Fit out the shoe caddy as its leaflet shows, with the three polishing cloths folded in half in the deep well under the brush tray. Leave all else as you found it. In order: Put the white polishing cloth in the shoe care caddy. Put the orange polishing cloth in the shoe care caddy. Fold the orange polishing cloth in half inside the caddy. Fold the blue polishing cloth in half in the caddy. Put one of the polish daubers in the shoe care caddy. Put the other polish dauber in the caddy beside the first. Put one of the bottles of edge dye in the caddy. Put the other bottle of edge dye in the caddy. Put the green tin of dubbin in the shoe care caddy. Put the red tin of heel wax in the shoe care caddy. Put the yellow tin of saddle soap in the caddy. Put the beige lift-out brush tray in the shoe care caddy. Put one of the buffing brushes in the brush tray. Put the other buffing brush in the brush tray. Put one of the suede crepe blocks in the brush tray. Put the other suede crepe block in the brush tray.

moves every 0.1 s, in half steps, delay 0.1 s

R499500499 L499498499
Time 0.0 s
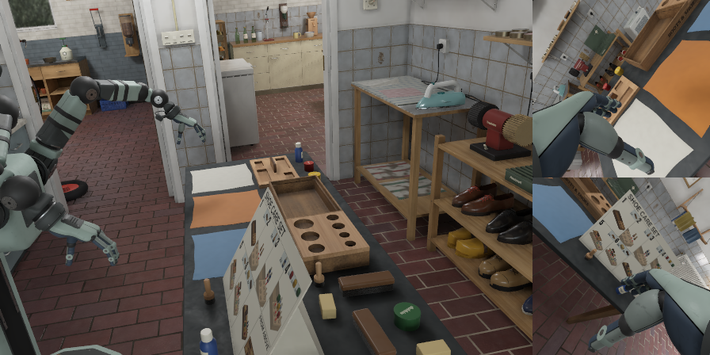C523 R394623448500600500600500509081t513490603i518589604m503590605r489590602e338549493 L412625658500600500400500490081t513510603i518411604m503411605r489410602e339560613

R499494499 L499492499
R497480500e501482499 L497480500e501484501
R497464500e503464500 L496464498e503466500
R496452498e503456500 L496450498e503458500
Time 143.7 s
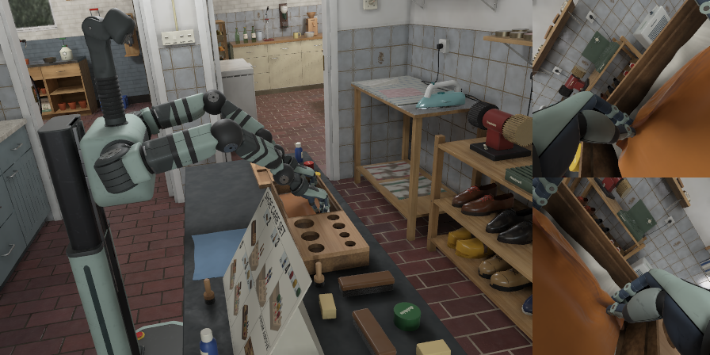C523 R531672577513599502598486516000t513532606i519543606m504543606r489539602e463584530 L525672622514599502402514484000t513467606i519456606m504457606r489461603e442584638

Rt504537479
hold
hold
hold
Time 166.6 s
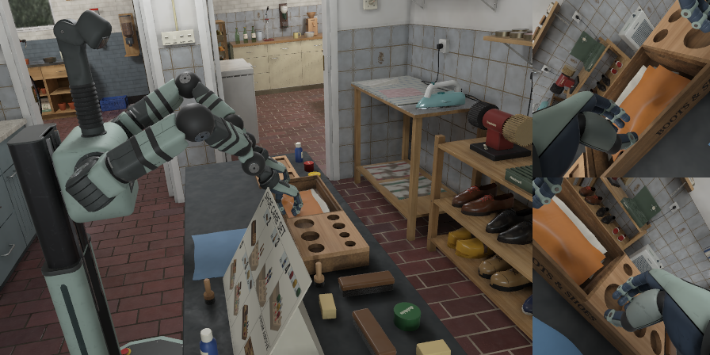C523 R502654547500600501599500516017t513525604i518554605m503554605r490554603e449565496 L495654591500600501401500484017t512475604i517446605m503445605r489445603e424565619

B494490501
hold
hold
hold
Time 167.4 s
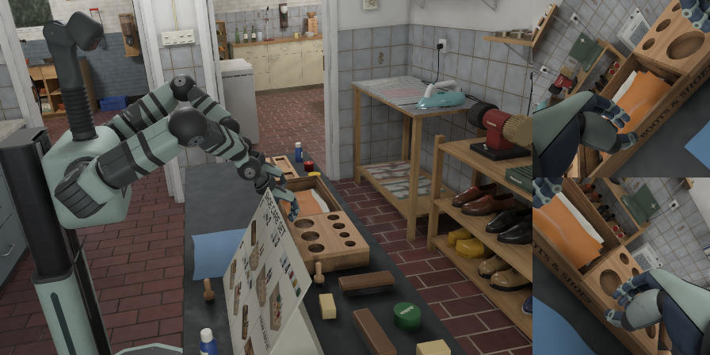C523 R500655541500600500599500516017t513525604i518554605m503554605r490554603e447565490 L493655586500600500401500484017t512475604i517446605m503445605r489445603e422565612

hold
hold
R490498496t500498500i500502500m500502500r500502499 L490498496t500502500i500498500m500499500r500498500
R483500491t500494500i500505500m500505500r500506499 L483498491t500505500i500495500m500495500r500495500
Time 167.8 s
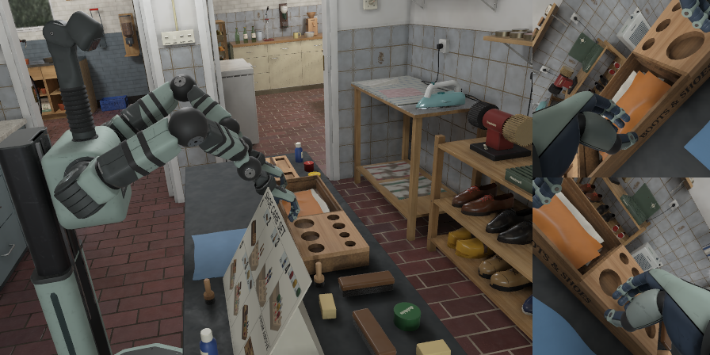C523 R501655541500600500599500516017t513525604i518554605m503554605r490554603e447565490 L493655586500600500401500484017t512475604i517446605m503445605r489445603e422565612

R475500485t500491500i500508500m500508500r500509500 L475500485t500509500i500492500m500492500r500492500
R464502479t500489500i500510500m500510500r500510500 L464502479t500511500i500490500m500489500r500491500
R454504475t500491500i500509500m500509500r500509500 L454504475t500510500i500491500m500491500r500491500
R446506469500498497500 L447504470
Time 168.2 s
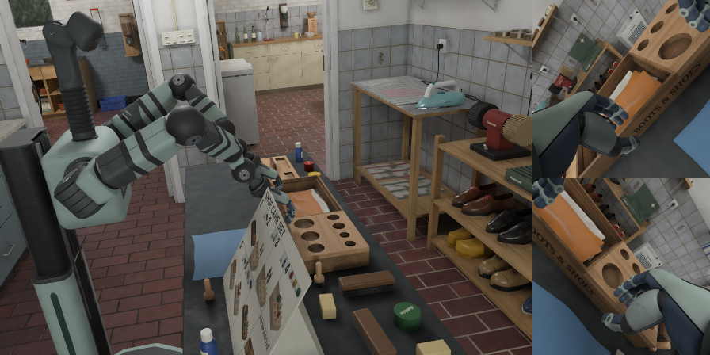C523 R496655539500600500599500516032t513517604i518562605m503562605r490562602e446563487 L488655583500600500401500484032t512483604i517438605m503438605r489438603e421563612

R444506467 L443506469
R444506470 L443508469500500497500
R444510470 L444510470
R446514469 L444514470
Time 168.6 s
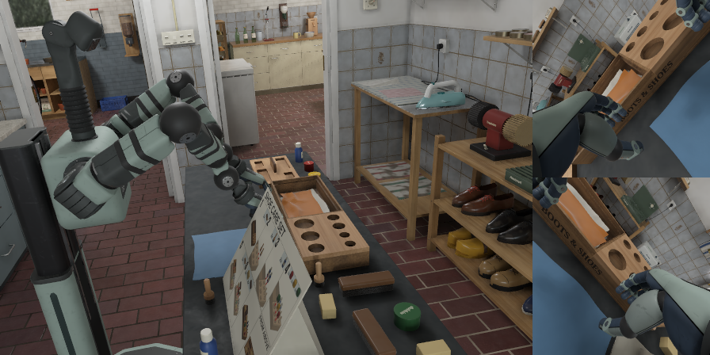C523 R486656533501600500599499517043t513511604i518567605m503567605r490568602e445560482 L478657577501600500401501484044t512489604i517433605m503433605r489432603e420561610

R447518470 L447520470
R448522472e506510492 L448524472e515512472
R450526473 L450526473e516516471
R453528476 L453528473e518516464
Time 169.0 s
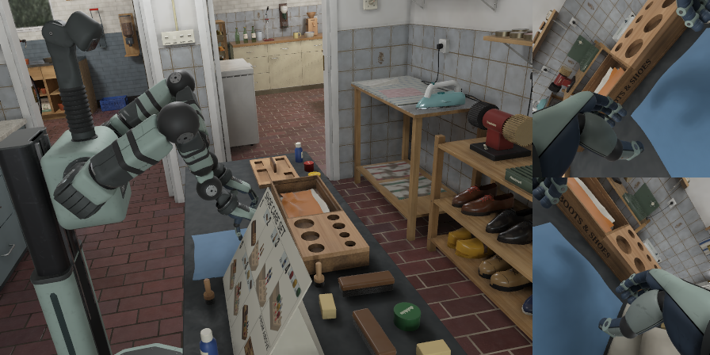C523 R473661525501600500599499517044t513511604i518568605m503568605r490568602e445560479 L465661570502600500401502484044t512489604i517433605m503433605r489432603e422561604

R458534479 L458532476e521522464
R465540484 L465538484
R476540489 L475542491
R487536495 L485538495
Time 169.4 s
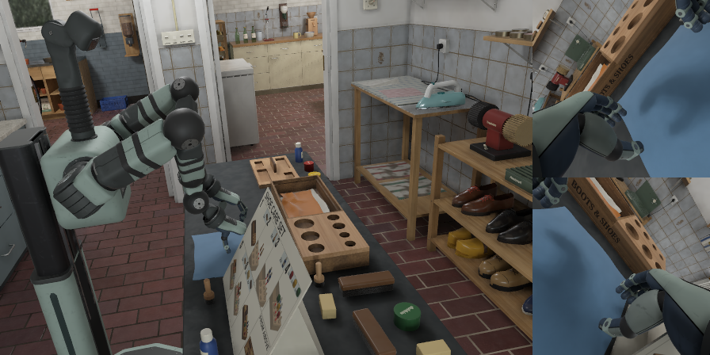C523 R464669520501600500599499517044t513511604i518568605m503568605r490568602e447564481 L456668565502600500401502484044t512489604i517433605m503433605r489432603e427565596

R493528498 L493528498500498500500
R494518500 L496516498
R496508501 L496508501
hold
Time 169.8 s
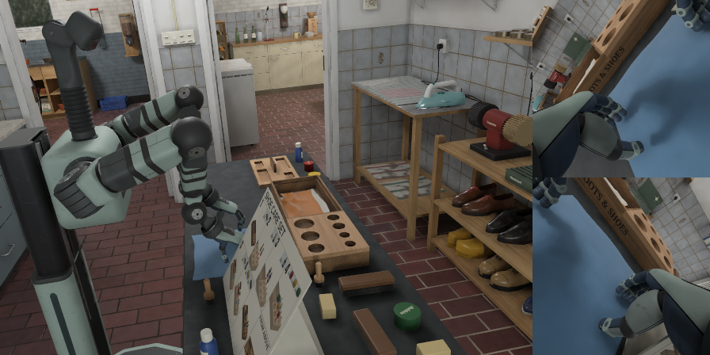C523 R462675519501600500599499517044t513511604i518568605m503568605r490568602e450570484 L455675564501600500401501483044t512489604i517433605m503433605r489432603e429571593

R497498500
hold
L499498499
hold
hold
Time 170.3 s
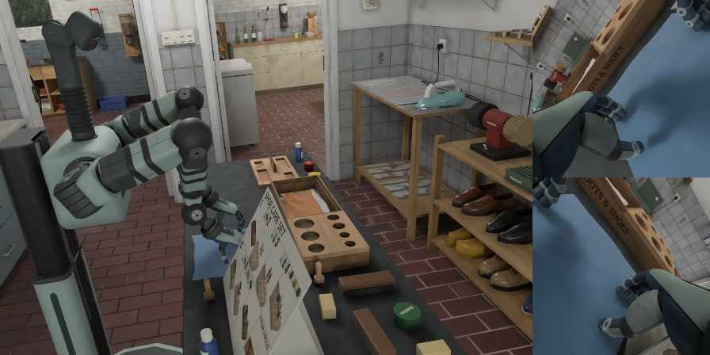C523 R462675519501600500599499517044t513511604i518568605m503568605r490568602e450570484 L455675564501600500401501483044t512489604i517433605m503433605r489432603e429571593

R499500501
R499502501 L497502500
R497504500 L497504500
R497506500 L499506501
R497508500 L499508501
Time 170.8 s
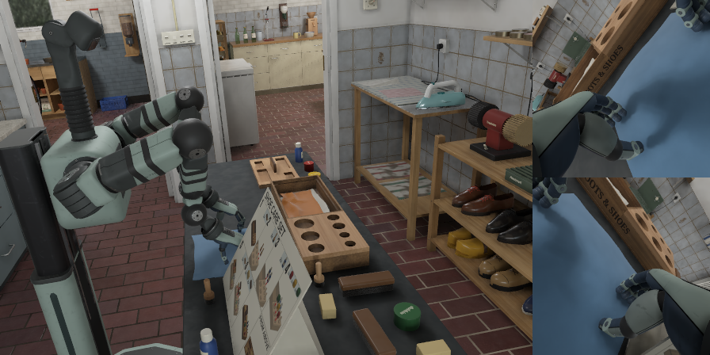C523 R462676519501600500599499517044t513511604i518568605m503568605r490568602e450571484 L455676564501600500401501483044t512489604i517433605m503433605r489432603e430572592

R497508500 L497508500
R499506501 L497508500
R499504501 L497506500
hold
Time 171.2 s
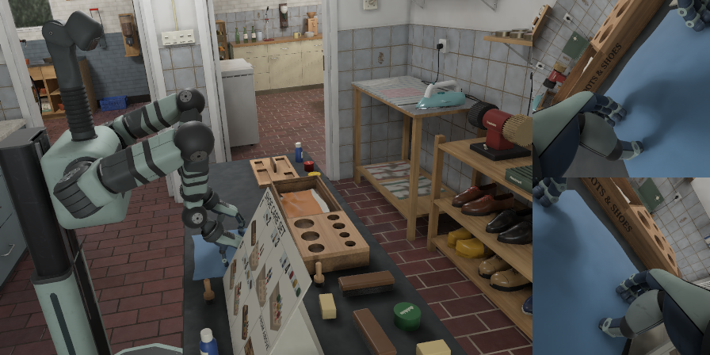C523 R462678519501600500599499517044t513511604i518568605m503568605r490568602e451572485 L455678564501600500401501483044t512489604i517433605m503433605r489432603e430573592

L497500500
Lt501500500
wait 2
Lt502486500
Lt502483501
Lt502483500
R499502501 Lt503481499
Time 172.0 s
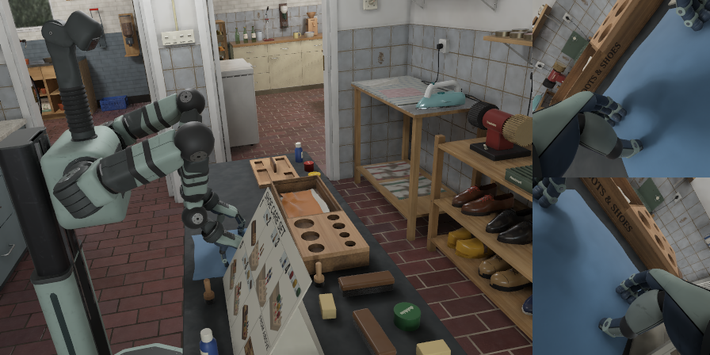C523 R462678519501600500599499517044t513511604i518568605m503568605r490568602e451572485 L454678564501600500401501483040t513485605i517433605m503432605r489432603e430573592

L503504500t503483498
hold
hold
hold
